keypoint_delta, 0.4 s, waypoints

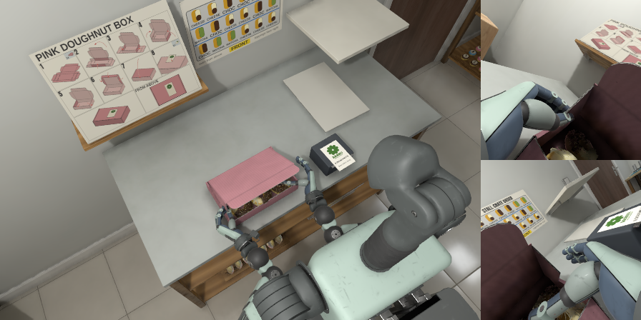R 114 1090 584, -85 2 53, 53 0 85, 81, tips 12 -17 100, 18 93 102, 3 94 103, -10 95 100. L -125 1093 438, -7 2 100, 100 1 7, 0, tips 14 -34 105, 18 -45 105, 4 -46 105, -10 -42 102. Base. Camera 1987, -6 86 50, 100 7 0

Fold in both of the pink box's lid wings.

R501502501500500498499500499t500500500i500501499m500501500r500502500 L499501500500499499500499500t503486495i499506498m500508496r500501499 B500500500
